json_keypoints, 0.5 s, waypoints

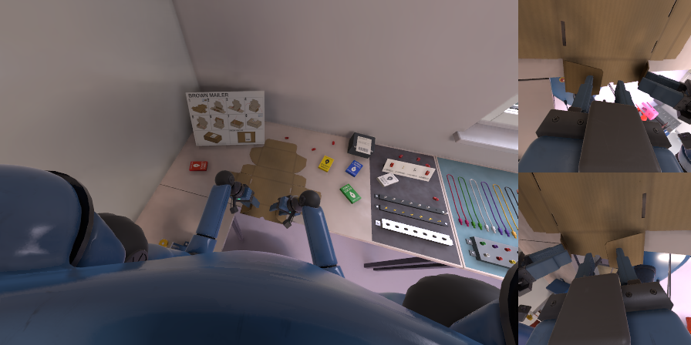R 377 -24 58, 5 48 -88, -8 -87 -48, 42. L 388 92 58, -4 -48 -88, -8 -87 48, 42. Base. Camera 96 11 872, 50 8 -86, 17 -99 0
{"right": {"points": [371.5, -81.5, 163.5, 379.5, 2.7, 72.9, 374.4, -51.6, 43.2]}, "left": {"points": [393.1, 149.2, 163.2, 385.3, 64.7, 72.8, 390.3, 119.4, 42.9]}, "base": [0.0, 0.0, 0.000]}

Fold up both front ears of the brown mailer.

{"right": {"points": [371.6, -71.6, 136.6, 380.0, 15.0, 48.3, 375.0, -38.5, 17.2]}, "left": {"points": [391.7, 138.4, 136.6, 383.6, 51.8, 48.2, 388.5, 105.8, 17.0]}, "base": [0.0, -0.1, 0.000]}
